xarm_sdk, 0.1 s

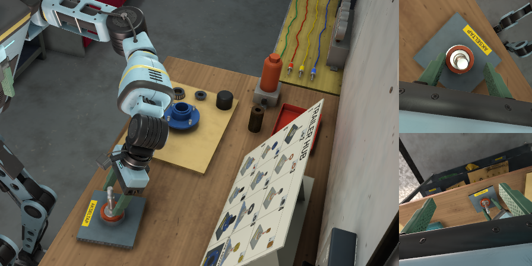R 285 -156 331, 0 0 -100, 0 100 0, 110. L 504 -83 73, -29 -30 -91, -72 70 0, 66. Base. Camera 889 -693 992, -21 68 -70, 93 36 7
right.set_servo_cartesian([285.2, -156.4, 330.6, 180.0, 0.0, 180.0])
right.set_gripper_position(850)
left.set_servo_cartesian([504.3, -83.5, 72.8, -179.9, -25.0, -134.4])
left.set_gripper_position(510)
base.move(0.0, 0.0, 0.0)

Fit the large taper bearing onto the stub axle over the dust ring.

right.set_servo_cartesian([285.3, -155.7, 330.7, 180.0, 0.0, 180.0])
left.set_servo_cartesian([501.7, -37.2, 88.0, -180.0, -22.5, -134.3])
left.set_gripper_position(479)
base.move(0.0, 0.1, 0.0)
